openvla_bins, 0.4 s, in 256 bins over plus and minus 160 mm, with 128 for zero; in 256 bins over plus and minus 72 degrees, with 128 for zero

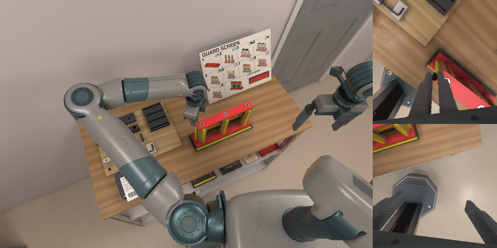R 454 9 778, 3 47 88, 100 0 -3, 128. L 34 -11 957, 2 47 88, 32 -84 44, 12. Base. Camera 1084, -3 -46 -89

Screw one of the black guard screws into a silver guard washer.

129 128 128 128 128 128 255 152 126 135 128 125 122 0 128 128 128
